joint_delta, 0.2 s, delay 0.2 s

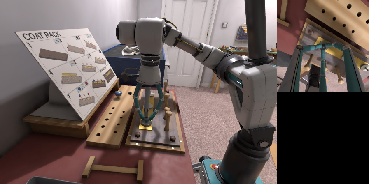R joints 136 4 -96 87 -66 87 -8, 505 160 48, 0 1 -100, -1 -100 -1, 12, tips 0 -9 199, 13 8 199, -11 7 199. Torso joints 103. Base. Camera 485 605 362, 11 -90 -42, -99 -13 3

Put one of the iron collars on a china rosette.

R496499498502496496502499t500499500i501500500m499500500 B500500500
